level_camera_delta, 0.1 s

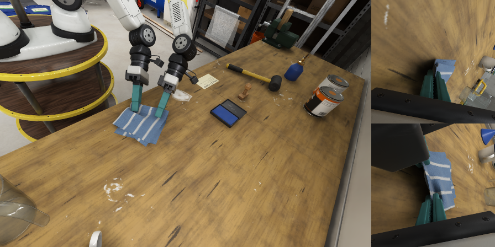R -108 469 452, 1 70 -72, -18 -70 -69, 4. L -19 468 436, -26 70 -67, -7 -70 -71, 4. Camera 494, 13 75 65, 98 -17 0

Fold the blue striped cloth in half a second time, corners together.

R500498501500501500518 L500498500499500500518
